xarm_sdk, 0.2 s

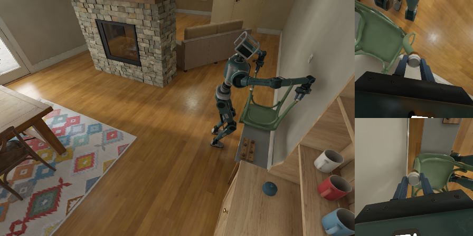R 603 -278 1081, 0 0 -100, -100 -7 0, 33. L 295 235 1080, 0 0 -100, -13 99 0, 33. Base. Camera -266 -1763 2033, -15 71 -69, 98 20 0
right.set_servo_cartesian([603.4, -278.2, 1080.5, 179.8, 0.0, -86.2])
right.set_gripper_position(251)
left.set_servo_cartesian([295.3, 234.8, 1080.1, -179.9, 0.0, -172.7])
left.set_gripper_position(252)
base.move(0.0, 0.0, 0.0)

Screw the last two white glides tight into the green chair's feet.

right.set_servo_cartesian([603.5, -279.2, 1080.5, 180.3, 0.2, -116.2])
right.set_gripper_position(174)
left.set_servo_cartesian([295.3, 234.9, 1080.3, -179.9, 0.0, -202.7])
left.set_gripper_position(166)
base.move(-0.1, -0.1, 0.0)
